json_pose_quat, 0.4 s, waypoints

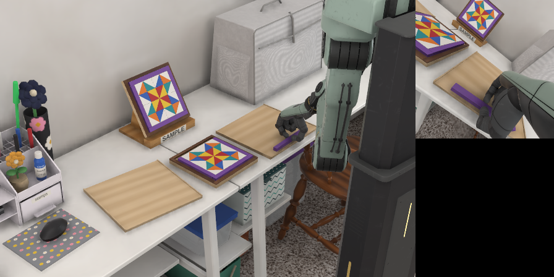R 511 -286 18, 0 0 -100, 99 15 0, 2, tips 23 40 128, 25 70 130, 8 52 86, -13 49 76. Base. Camera -896 1241 1283, 66 -54 -53, -63 -78 1
{"arm": {"position": [0.511, -0.286, 0.018], "rotation": [0.001, 0.651, 0.759, 0.000], "gripper": 0.002, "thumb": [0.023, 0.040, 0.128], "index": [0.025, 0.070, 0.130], "middle": [0.008, 0.052, 0.086], "ring": [-0.013, 0.049, 0.076]}, "base": [0.000, 0.000, 0.000]}

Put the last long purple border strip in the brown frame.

{"arm": {"position": [0.517, -0.275, 0.060], "gripper": 0.000, "thumb": [0.023, 0.044, 0.127], "index": [0.025, 0.065, 0.129], "middle": [0.008, 0.052, 0.079], "ring": [-0.013, 0.050, 0.071]}}
